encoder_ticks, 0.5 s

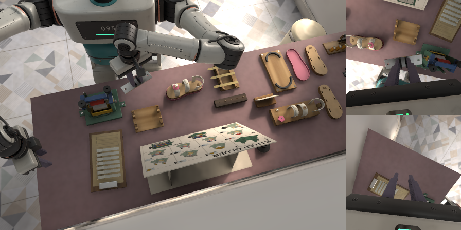R joints 122 28 -121 67 -59 89 95, 560 -229 163, 0 0 -100, -89 -45 0, 34. L joints 108 28 -76 123 -64 100 -50, 290 80 167, 0 1 -100, 52 -85 -1, 22. Torso joints 230. Base. Camera 727 152 999, -33 6 -94, 8 100 4
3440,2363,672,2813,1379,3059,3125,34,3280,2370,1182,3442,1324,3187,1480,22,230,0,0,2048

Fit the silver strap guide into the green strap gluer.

3440,2363,673,2813,1379,3058,3125,34,3296,2055,1185,3226,1285,3172,1379,16,230,0,0,2048
